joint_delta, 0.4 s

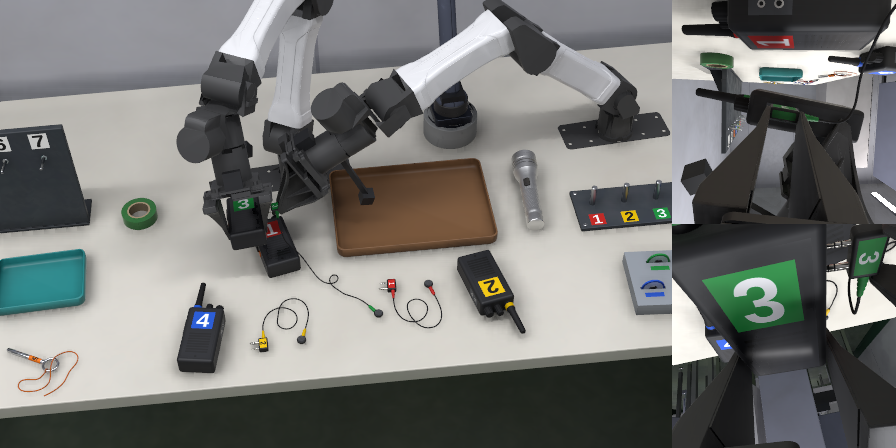R joints -34 -22 128 48 69 -28, 284 -403 107, 53 7 -84, 0 100 8, 58. L joints 73 49 61 11 78 -16, 230 -337 98, 5 -87 -49, 99 -2 15, 22. Camera 1565 -390 1406, -70 7 -72, 15 99 -5

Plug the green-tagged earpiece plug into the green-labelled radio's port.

R499497500512498502490 L498475569433487501490
